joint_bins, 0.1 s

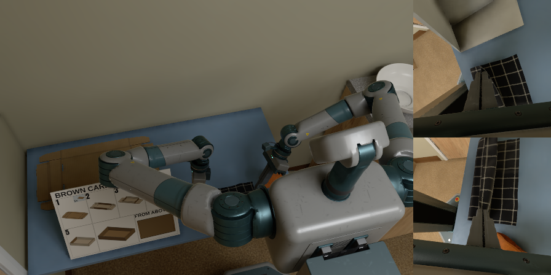R joints 74 28 -119 108 -89 35 -14, 391 -7 89, -30 47 -83, 94 0 -34, 1. L joints 65 44 -103 113 77 -85 150, 387 257 89, -34 15 -93, 91 -19 -36, 1. Torso joints 889. Base. Camera -306 437 1550, 55 -17 -82, -24 -97 4

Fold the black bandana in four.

128 128 129 126 129 128 126 2 128 127 128 127 128 128 129 0 128 128 128 128
